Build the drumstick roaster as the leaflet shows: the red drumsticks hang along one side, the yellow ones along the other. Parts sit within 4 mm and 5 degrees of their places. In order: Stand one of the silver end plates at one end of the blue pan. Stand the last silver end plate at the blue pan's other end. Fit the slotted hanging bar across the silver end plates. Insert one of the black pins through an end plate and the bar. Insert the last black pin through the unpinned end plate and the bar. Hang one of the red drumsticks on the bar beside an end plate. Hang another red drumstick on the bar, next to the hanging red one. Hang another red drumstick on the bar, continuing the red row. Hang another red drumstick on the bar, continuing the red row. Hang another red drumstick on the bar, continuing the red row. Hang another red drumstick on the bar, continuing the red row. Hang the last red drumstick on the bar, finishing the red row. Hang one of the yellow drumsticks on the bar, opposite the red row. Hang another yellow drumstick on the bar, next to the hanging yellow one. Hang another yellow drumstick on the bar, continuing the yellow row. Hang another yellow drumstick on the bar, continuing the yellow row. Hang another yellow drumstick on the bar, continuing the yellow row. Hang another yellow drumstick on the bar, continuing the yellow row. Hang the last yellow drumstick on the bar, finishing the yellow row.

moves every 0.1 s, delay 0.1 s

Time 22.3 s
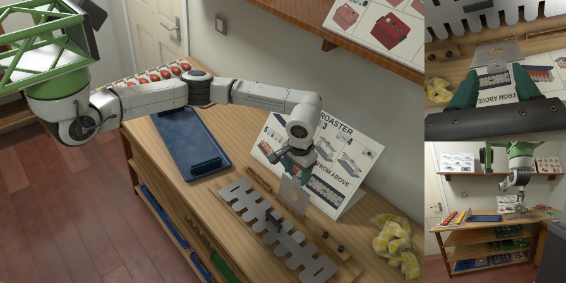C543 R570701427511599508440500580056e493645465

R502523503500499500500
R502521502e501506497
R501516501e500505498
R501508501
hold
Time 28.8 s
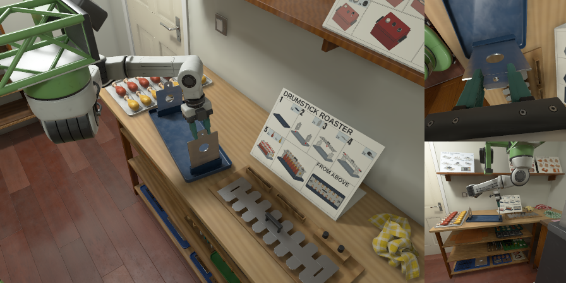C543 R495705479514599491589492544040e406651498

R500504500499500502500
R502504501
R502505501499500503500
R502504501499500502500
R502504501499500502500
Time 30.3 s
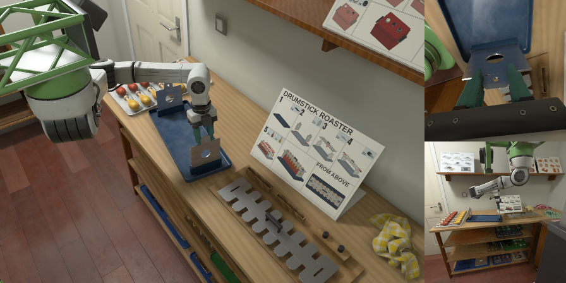C543 R498713480507599487590500544040e412654497

hold
R500499500500500500500
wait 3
R500499500500500500514
R500500500
hold
hold
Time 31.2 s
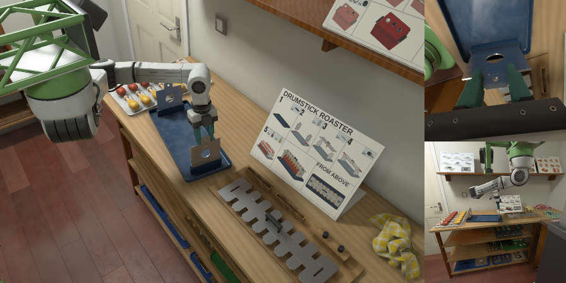C543 R498713480506599487590500545040e412654497

hold
hold
hold
hold
R499492499
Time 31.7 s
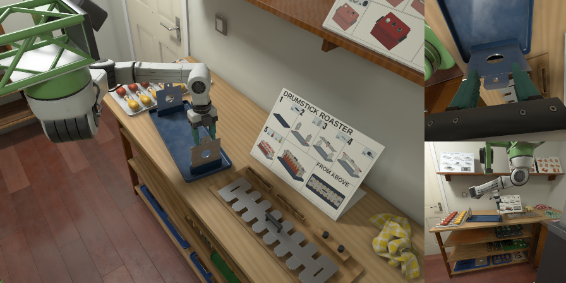C543 R498713480506599487590500545054e412654497

R499484499
R501474498
R504470495501499500497
R510479487
R518493478501498501500e524494503
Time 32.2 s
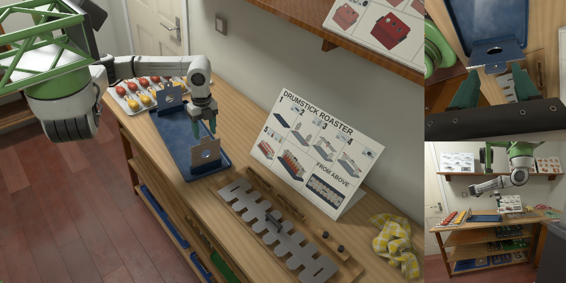C543 R499702478507599488589499545054e415649499

R526505468501498501496e535500501
R531511462502497501492e543505498
R533515458502497501500e549508494
R533515458502497501496
R533515458502497501500
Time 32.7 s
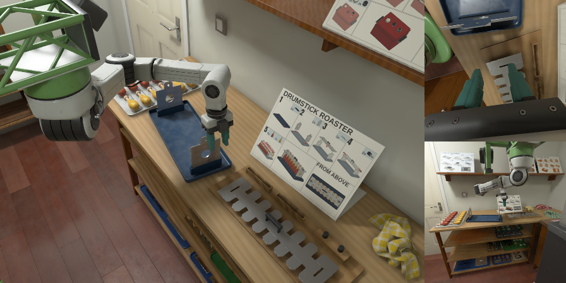C543 R514707460505599491587500549039e438651497

R534515458503497501500
R534514458503497501500e552506481
R533514458502497501500e550505478
R533515458502497501500e549506474
R534515457502497501500e548506470
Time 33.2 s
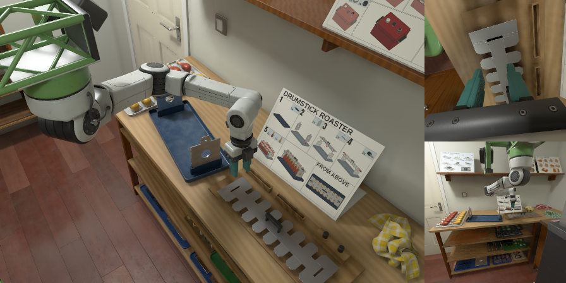C543 R531715438503600496584500554039e465655486

R534514458502497501500e546505467
R533515459502497501500e543505464
R532517460502497500500e539507462
R529518463502498500500e533507463
R522515473e523506471
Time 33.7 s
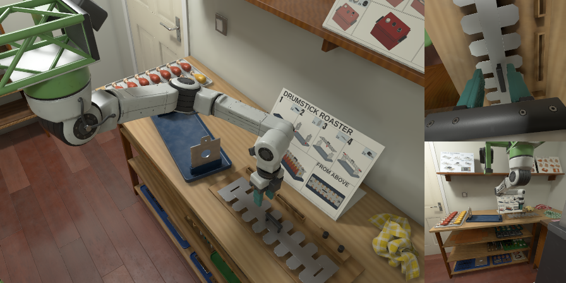C543 R547723418500600499581500558039e484657471

R514511483500499500500e513504482
R506506493
hold
R500500500
hold
hold
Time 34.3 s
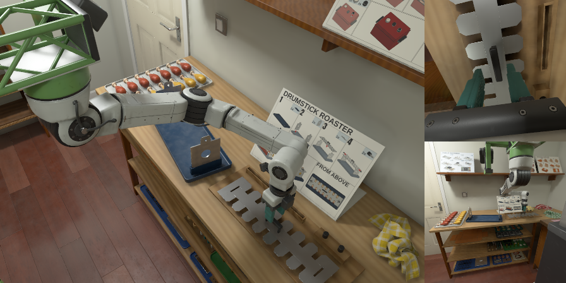C543 R554728409500600500580500560039e491659461

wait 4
R500505501
R501510502500500500497
R501517501
R501520500
R500518500
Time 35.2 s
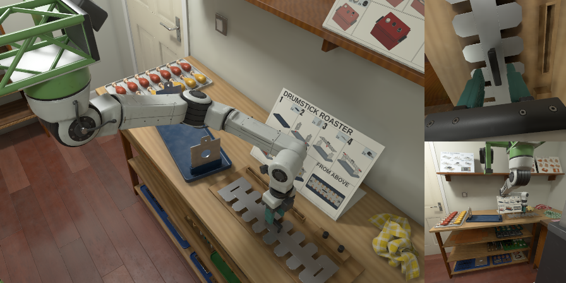C543 R554732410500600500580500560039e490661461

R500513500
R500506500
hold
hold
R500500500500500500472
hold
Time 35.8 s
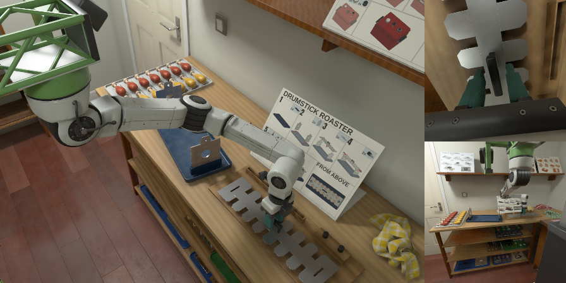C543 R554738410500600500580500560036e490664459

hold
hold
hold
hold
hold
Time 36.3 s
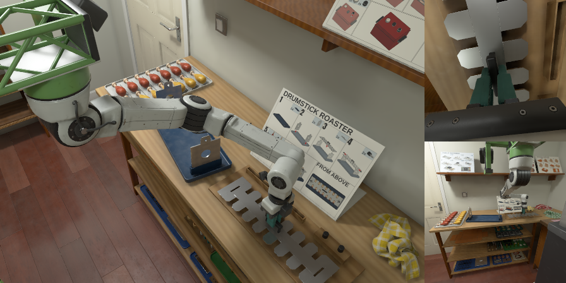C543 R554738410500600500580500560014e490664459

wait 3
R499491500
R499481501
R499466503e501482510
R496455506e499477515
R489452516e491477523
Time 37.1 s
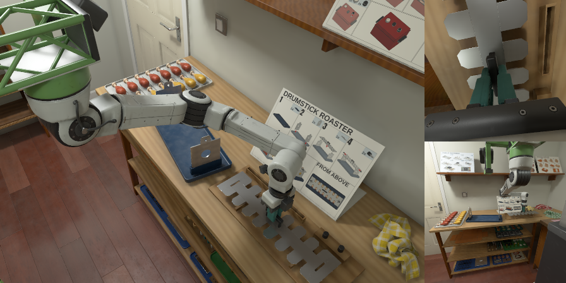C543 R553726411500600500580500560014e490658463

R482454525e483478530
R479456531e478479532
R477458533e475479532
R476459535500500500500
R475462536
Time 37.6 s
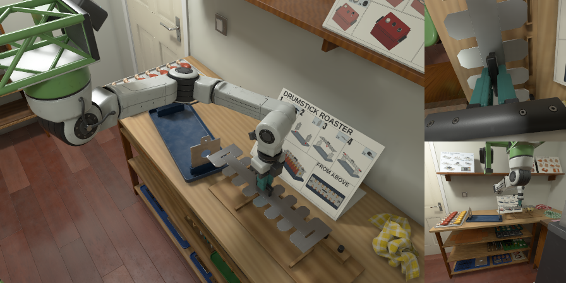C543 R543704427501600500580499559014e478648479

R473469539500501500500
R470477543500502500500
R468487546500502500500e456492526
R468494547500502501500e455494523
R468498547500502501500e453497520
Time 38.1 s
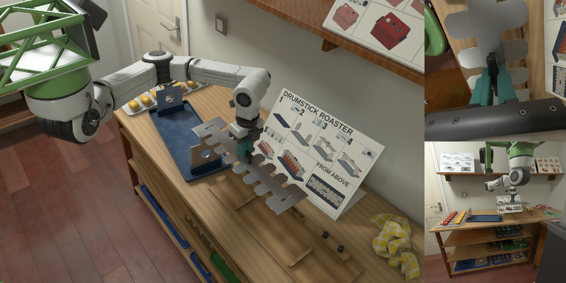C543 R529694447501600500582499557014e462643491

R467498547500503500500e453499516
R467498547500503500500e451498514
R468499547500502500500e452496511
R468499546501502500500
R468498546501502500500
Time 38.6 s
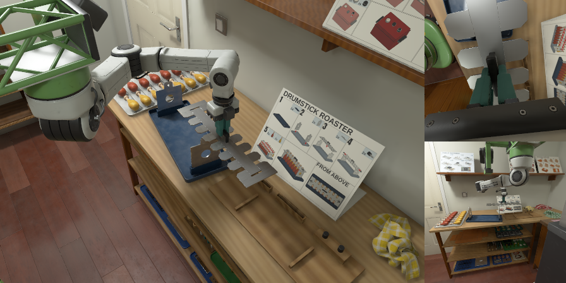C543 R510694475501600500586499552014e431642500

R468498547500502501500
R468498547500502501500
R468498547500503500500e463496499
R468498547501503500500e464495498
R468499547501502500500e468494497
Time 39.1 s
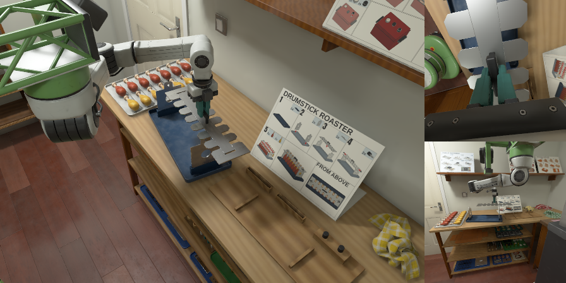C543 R495694498500600500588500547014e414642500

R468499545500502500500e470496496
R470501542e476497496
R474503537501501500500e481499496
R482505527e488501497
R488505517e493502498
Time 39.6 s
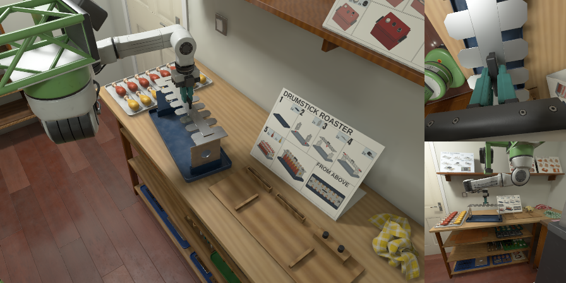C543 R479696521500600500590499543014e399641498

R494503508e496500499
Re499498500
hold
hold
R500498500
hold
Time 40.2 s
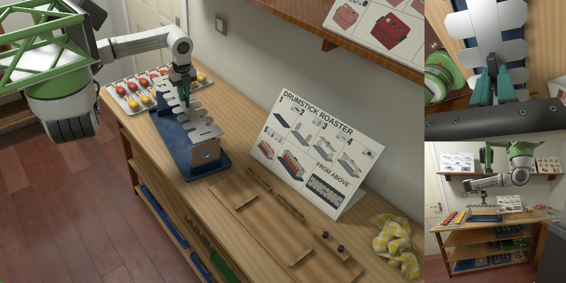C543 R477697523500600501590500544014e398641498

R500500500
R500503499
R500505499
R500504499
R499503499
R499503500
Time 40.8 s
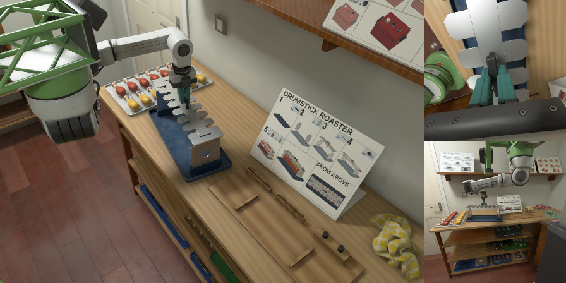C543 R477700523500600501590500544014e398642498

R500504500
R500504500
R500504499
R500504500
R500504499
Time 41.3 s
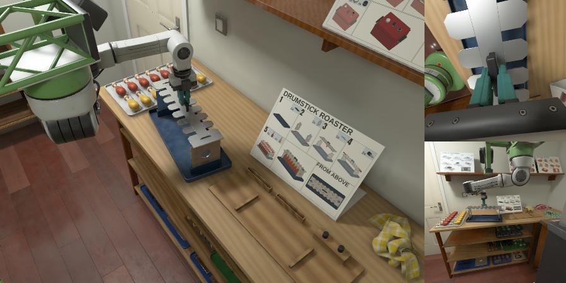C543 R477703523500600501590499544014e398644497

R500504499
R500504500
R500504500
R500504500
R500504500
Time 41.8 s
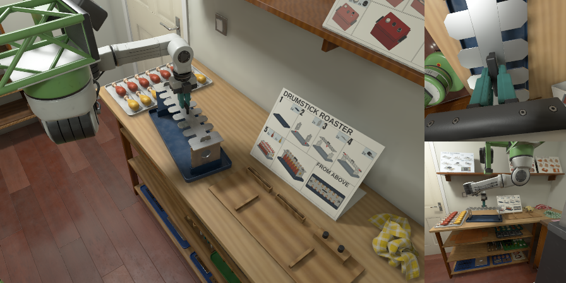C543 R477706523500600501590500544014e398646497

R500503500
R500502499
hold
R499500500
hold
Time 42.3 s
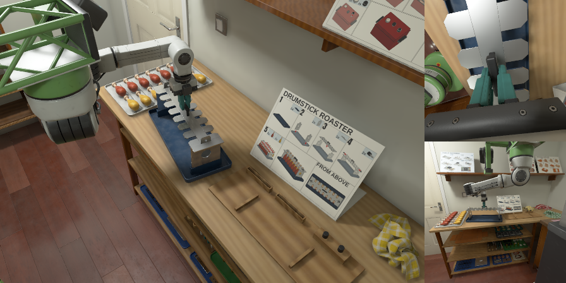C543 R477708523500600500590500544014e399647497

hold
hold
R500498500
hold
hold
hold
R500500500500500500514
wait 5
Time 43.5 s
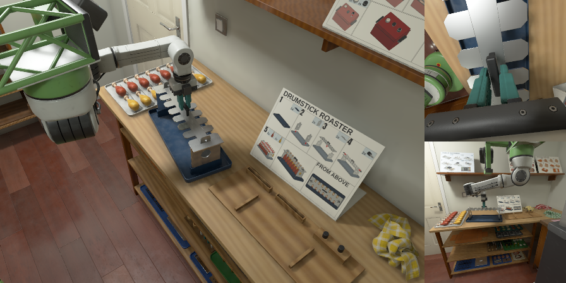C543 R477708523500600500590500544027e399647497

hold
hold
R500492499
R501485498500501500500
R504480494500502500500
R509479487500505500500
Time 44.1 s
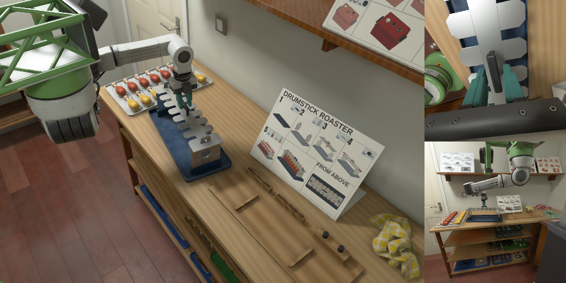C543 R477704522500600500590500543028e399645497

R518485475500509500500
R525494464500512500503e517498504
R530500457500514500500e524498505
R531501456500515500500
R532502455500515500500
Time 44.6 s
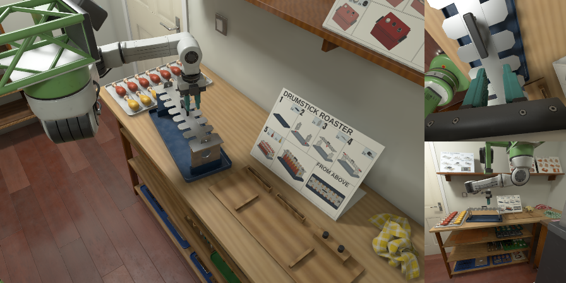C543 R487699508500600501596500527029e405643499

R532502455501515500500
R532503455502515500500
R532504455502515500503e540500500
R532505455502515500500e540499499
R532505456503515499500e543500496
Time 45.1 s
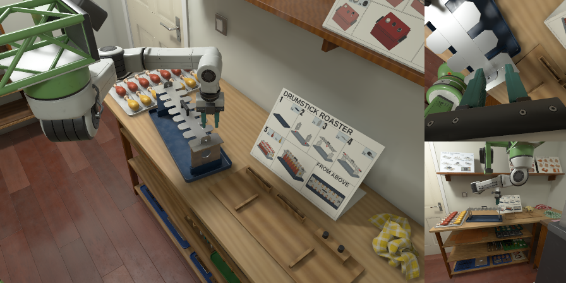C543 R504701484500600503600500499034e424644500

R532505456503516499500e544501494
R533506456504516499500e547500491
R533507457506515498500e547501488
R533506457507515496503e547499485
R533507457509515495500e547496483
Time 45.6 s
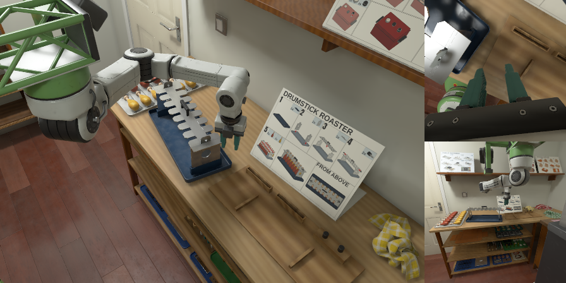C543 R524704459505599511595499469034e453644494

R534507458510515494500
R534507458512515493500
R535506458513514491500
R535506457514514489500
R535507458515515488500
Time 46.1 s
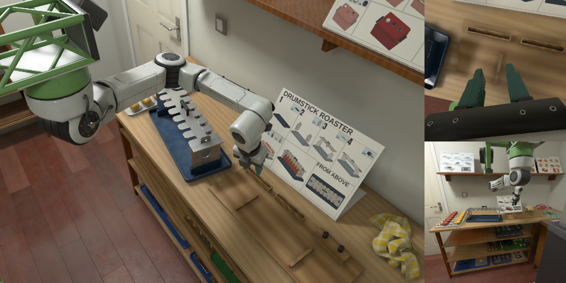C543 R540708438520594527584498446037e474643484

R535507458514515488500
R535507457514514487500
R536508457513514486500e535500458
R536509456512515485500e531501457
R535509457511515485500
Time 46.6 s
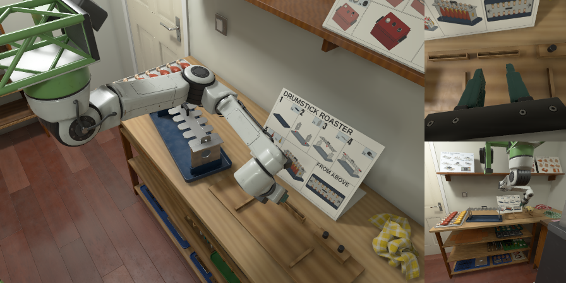C543 R559712416549578540566497425037e495643463

R534509456511515484500
R535510456510514484500
R535511456509514484500
R534514461509513484500
R533519468509512484500
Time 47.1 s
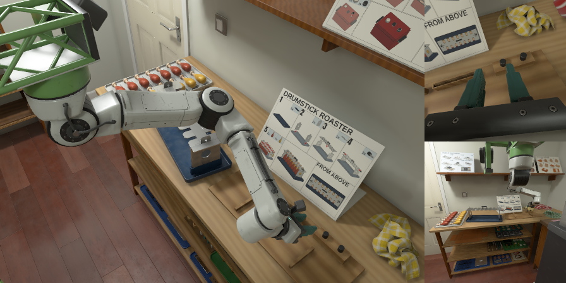C543 R580718390580549535541498409037e507649436

R531525481507508485500
R527530493505505488500
R520526501503502491500e497522476
R512518504502501494500
R506509504
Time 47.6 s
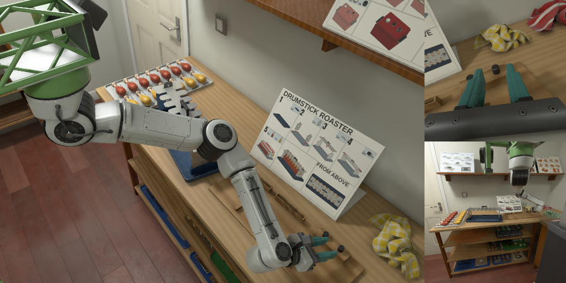C543 R593730382591528530531500405037e507660422

hold
R500501501
hold
hold
hold
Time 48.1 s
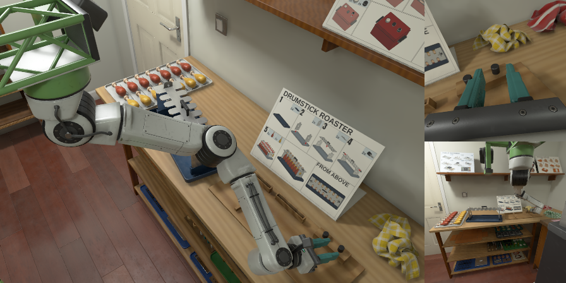C543 R594733383592526530531500405037e507662420

R505502503
R511504505500499500497
R517506507
R520507507
R518506507
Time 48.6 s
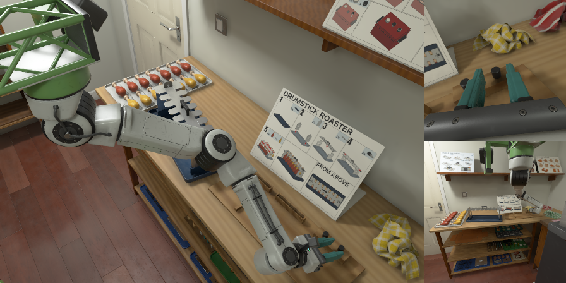C543 R601735386592526531532500405034e506664416

R513505504
R507503502
hold
hold
R500499500500501500476
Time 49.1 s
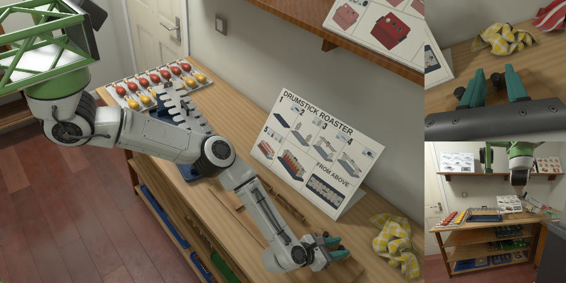C543 R605737387592526530531500405034e506666414

hold
R500499500500500500500
hold
hold
hold
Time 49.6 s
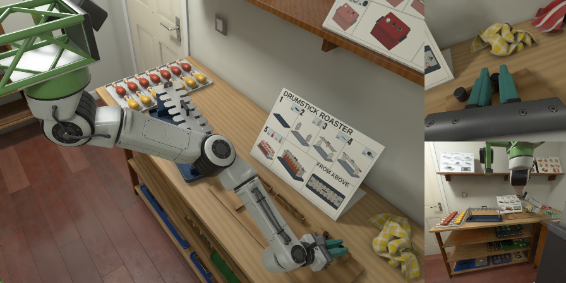C543 R605737387592526530531500405017e506665414

hold
hold
R500492500
R500483500
R499474501500500501500
R497472503498499504500
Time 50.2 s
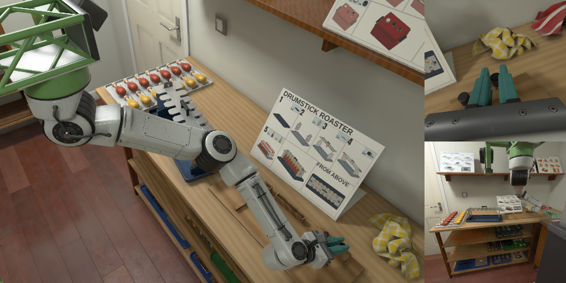C543 R605730387592526530531500405016e507661418

R492477509495498513500e506470529
R486485515491497522500e503468536
R480490521487496531500e499467542
R475491524484495537500
R473489523483495539500
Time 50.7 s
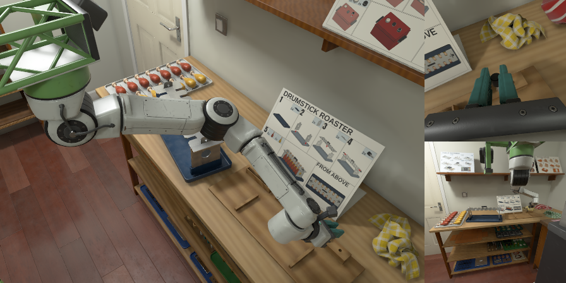C543 R596722396570566527538499407016e508646437

R471488523482494538500
R468486525481491537500
R465483528480487535500
R462480530480480529500
R460478533482473523500e485500529
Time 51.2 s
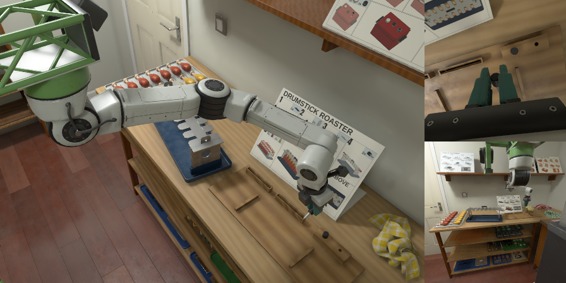C543 R579714410513599505558497418016e502643451

R461478535485466517500e479498536
R464479534488462512500
R467482531491460507500
R471484528493458505500
R475487524494458503500e468504533
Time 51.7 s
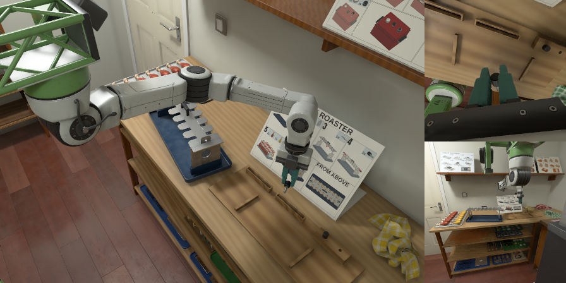C543 R561703427498599486596498474016e488644471

R478489522496458502500e469502529
R480490520497458500500e468502527
R481491519498458500500e470502523
R482492519498458500500e471502520
R482492518499458500500e472500518
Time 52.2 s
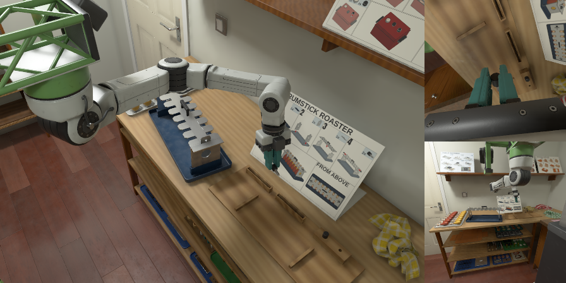C543 R551698437509598483591499542016e474645483

R482493518499458500500e473499516
R482494517499458500500e475499514
R482497516499458500500e478500511
R481499514499459500500e480502509
R481501513499459500500e485501506
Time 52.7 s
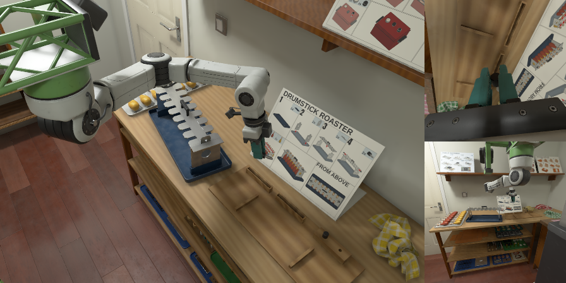C543 R541696446520598494529500596016e458645492

R482503511500458500500e487503505
R482504510500458500500e492503502
R481504509500458500500e492505502
R481505509500458500500e493508501
R481505509500458500500e495508500
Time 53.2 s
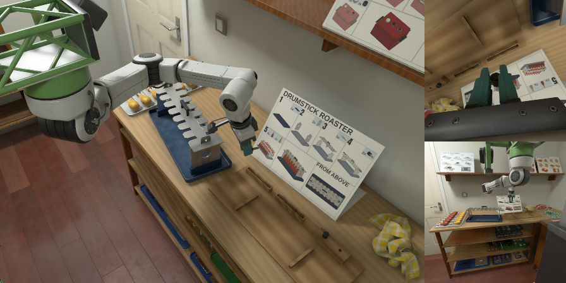C543 R532698451520598508461500592016e453647494

R480505509500458501500e497508499
R480505508500458501500e497506500
R480505507500458500500e497497502
R480505508500458500500e497489504
R480505508500458500500e498482505
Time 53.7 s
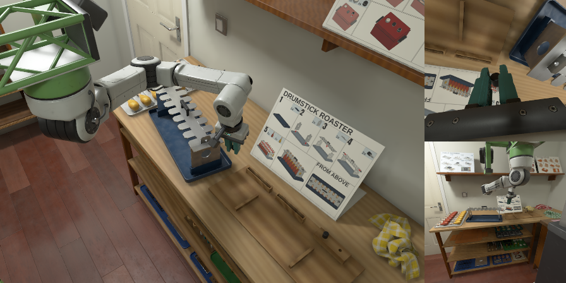C543 R520701456507598520405500531016e451648494

R480505507499458500500e496484505
R479506508500460500500e495487504
R479508509500463500500e490492505
R479513513500472500500e483501505
R479518517499480500500e477510504
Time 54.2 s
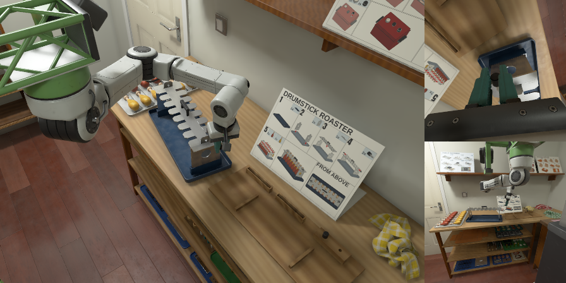C543 R509705462493598520406500465016e446643497

R483518516500490500500
R489513512500496500500
R494507506
hold
R500500500
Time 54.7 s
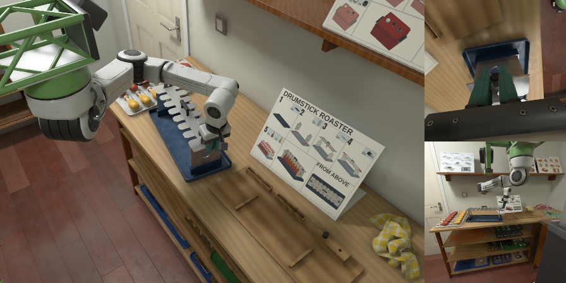C543 R504712467491598519410500456016e439647498

hold
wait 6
R499499503
R498499505
R497499505499500500500
R497499505
